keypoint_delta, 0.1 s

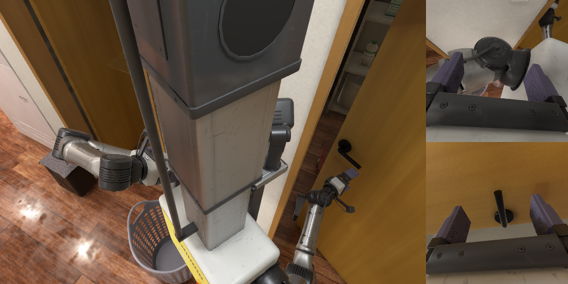R 568 1008 654, 86 0 51, 0 100 0, 94. L -141 641 476, 56 59 58, 71 2 -71, 94. Base. Camera 1957, -1 76 65, 100 1 0

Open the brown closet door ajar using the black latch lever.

R477500466500500500501500500 L500500500 B500500500
